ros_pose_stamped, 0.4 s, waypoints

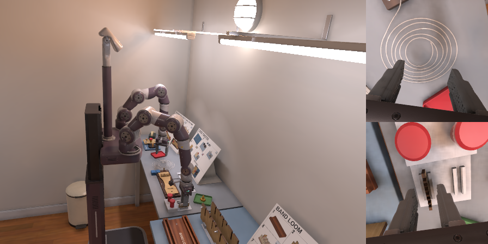R 362 -380 48, 0 0 -100, -1 100 0, 32. L 344 174 100, 0 0 -100, -82 57 0, 68. Base. Camera -86 -1591 992, 30 90 -32, 95 -29 7
right_pose: {position: {x: 0.3623, y: -0.3801, z: 0.0484}, orientation: {x: -0.004, y: 1.000, z: 0.002, w: 0.001}}
right_gripper: {position: 0.0318}
left_pose: {position: {x: 0.3437, y: 0.1741, z: 0.1002}, orientation: {x: 0.464, y: -0.886, z: -0.001, w: 0.001}}
left_gripper: {position: 0.0684}
base: {forward: 0.0000, left: 0.0000, turn_left: 0.000}

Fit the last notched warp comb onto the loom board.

right_pose: {position: {x: 0.3616, y: -0.3800, z: 0.0268}, orientation: {x: -0.004, y: 1.000, z: 0.001, w: 0.003}}
left_pose: {position: {x: 0.3432, y: 0.1745, z: 0.1003}, orientation: {x: 0.464, y: -0.886, z: 0.000, w: 0.001}}
base: {forward: 0.0001, left: 0.0000, turn_left: 0.000}
